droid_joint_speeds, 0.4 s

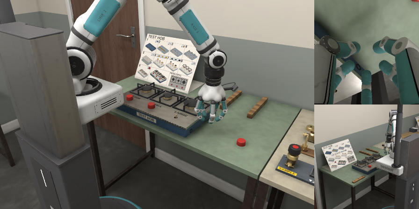R joints 45 31 112 0 37 135, 407 -349 91, 0 0 -100, -100 1 0, 44, tips 0 -30 147, 28 -9 147, 18 24 147, -18 24 147, -28 -9 147. Torso joints 695. Base. Camera -418 -760 632, 68 57 -47, 63 -77 -3

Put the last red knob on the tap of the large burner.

[0.24, 0.44, -0.71, 0.03, 0.27, 0.07, 0.72, 0.000, 0.000, 0.000, 0.000, 0.000, 0.000, 0.000, 0.000, 0.000, 0.000, 0.000, 0.000, 0.000, 0.000, 0.000, 0.000, 0.000, 0.000, 0.000]
